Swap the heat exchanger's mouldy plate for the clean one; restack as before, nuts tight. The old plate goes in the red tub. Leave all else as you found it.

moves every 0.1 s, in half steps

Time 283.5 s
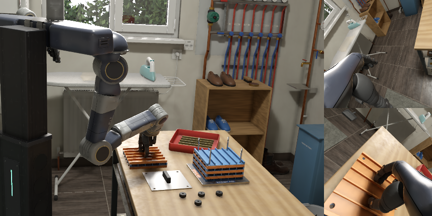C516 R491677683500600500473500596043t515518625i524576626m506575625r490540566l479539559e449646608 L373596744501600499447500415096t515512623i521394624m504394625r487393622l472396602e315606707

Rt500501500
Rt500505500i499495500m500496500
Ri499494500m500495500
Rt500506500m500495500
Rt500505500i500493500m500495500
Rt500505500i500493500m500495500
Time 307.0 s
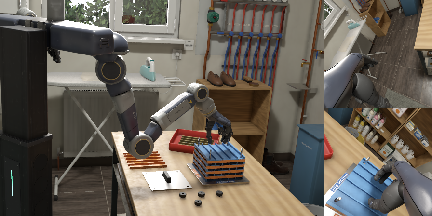C516 R563648661500600501593500536042t515517624i524575625m506575625r490541563l478540556e487642617 L374596744500600499447500415096t515512623i521394624m504394625r487393622l472396602e315606708

R413472526500448500500
R389488535500436500500r500500502l500500502
R376496539500428500500r500500502
R372504540500424502500l500500502
R374514540500424502500l501500501
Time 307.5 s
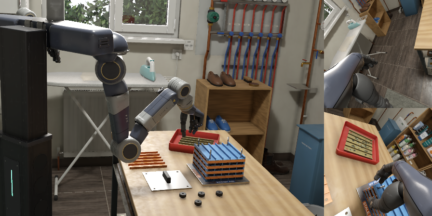C516 R532646670500600500554500584042t515518624i524575625m506575625r490540566l478540558e475646615 L373596744500600499447500415096t515512623i521394624m504394625r487393622l472396602e315606708

R380532540500428502500l501499502
R387550537500432502500
R391566534500436500500
R396576532502440500500
R404576530502444502500
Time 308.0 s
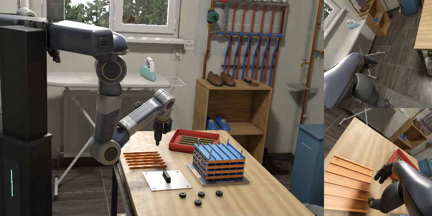C516 R502662680500600500496500600042t515518624i524575625m506575625r490540566l479539560e457647611 L373596744500600499447500415096t515512623i521394624m504394625r487393622l472396602e315606708

R420568525500450502500
R444550515500466500500
R468532508502482500500
R487514502502492500500
hold
